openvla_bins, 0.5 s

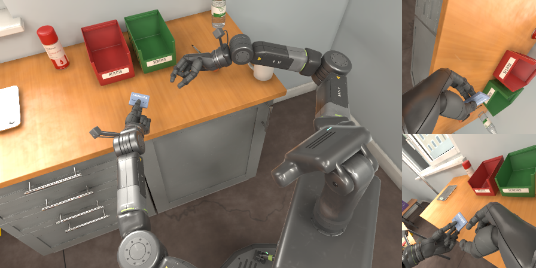R -76 -167 1006, -64 77 -1, -64 -52 57, 13, tips 15 27 125, 15 66 125, 6 44 75, -10 40 66, -21 39 60. L -210 -96 1054, 13 -87 47, 21 -44 -87, 4, tips 15 -37 124, 24 -56 125, 6 -57 126, -10 -42 58, -22 -41 52. Camera 902, -3 -59 -81

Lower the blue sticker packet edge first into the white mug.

153 126 136 60 139 147 32 128 128 128 128 128 128 128 128 128 128 128 128 128 128 128 145 121 134 129 126 122 0 128 128 128 128 128 128 128 128 128 128 128 128 128 128 128
